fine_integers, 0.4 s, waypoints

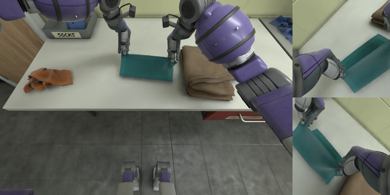R 548 -112 888, -34 -5 -94, 93 13 -34, 0, tips 15 39 126, 22 52 126, 5 51 125, -13 47 122. L 593 98 888, -38 8 -92, -90 20 39, 0, tips 15 -39 125, 21 -51 126, 3 -47 125, -13 -47 122. Base. Head 0 62. Camera 163 0 1252, 47 0 -88, 0 -100 0
54831,-11241,88788,-18965,-21787,3834,0,1472,3905,12557,2182,5228,12626,529,5136,12543,-1282,4739,12183,59333,9837,88833,17956,-22253,-4451,0,1520,-3924,12476,2147,-5117,12591,258,-4687,12522,-1282,-4713,12192,0,0,0,15,10832

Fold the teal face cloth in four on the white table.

57730,-11894,85681,-18530,-20807,4947,0,2029,8285,10093,1783,2406,11205,489,3827,11885,-1282,4734,12184,62342,9533,85644,17351,-21455,-5802,0,2104,-8039,10138,1838,-2458,11200,573,-3560,11816,-1281,-4796,12191,-3,17,0,15,10824
